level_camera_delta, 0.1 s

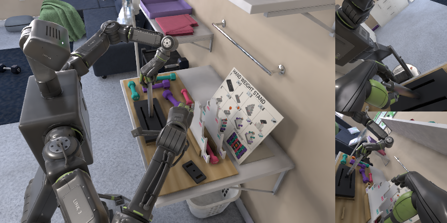R 28 596 608, 10 88 46, 17 -47 87, 96, tips 15 -12 123, 21 106 124, 4 106 125, -13 107 122, -28 104 102. L -92 691 998, 1 100 1, 91 -1 41, 21, tips 15 -30 124, 24 -65 125, 5 -65 125, -10 -43 56, -22 -42 51. Base. Camera 953, 0 66 75, 100 1 0

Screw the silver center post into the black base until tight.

R500500499t500500500r500500500 L500500500500468501508t499505500i500495500m500494500r499500501l500500500 B500500500
